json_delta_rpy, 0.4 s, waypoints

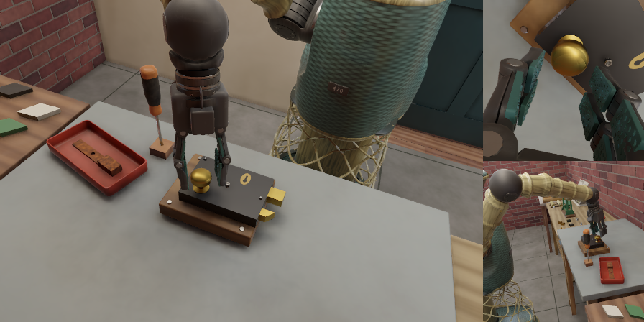R 774 -84 113, 17 16 -97, -66 75 1, 48. Camera 1107 143 540, -65 -30 -70, -49 87 8

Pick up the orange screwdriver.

{"arm": {"position": {"x": -31.7, "y": -22.3, "z": 81.3}, "rotation": {"roll": -2.1, "pitch": 1.0, "yaw": 18.6}, "grip": 0.52}}
